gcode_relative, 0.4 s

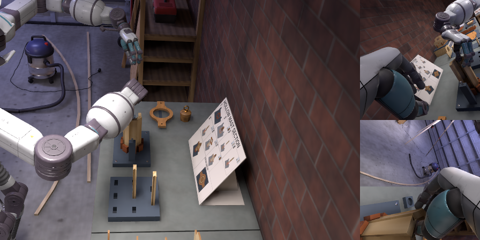R 633 112 192, 24 33 -91, -77 64 2, 25, tips 22 35 153, 30 81 155, 5 81 154. L 629 416 303, 28 -41 -87, -49 72 -50, 26, tips 21 -35 153, 30 -81 154, 5 -81 155. Base. Camera 821 -1391 1273, 3 81 -59, 100 2 8

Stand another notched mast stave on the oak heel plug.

T1 G91 G1 X-0.1 Y0.1 Z17.3 A0.0 B0.0 C0.0 S26.8
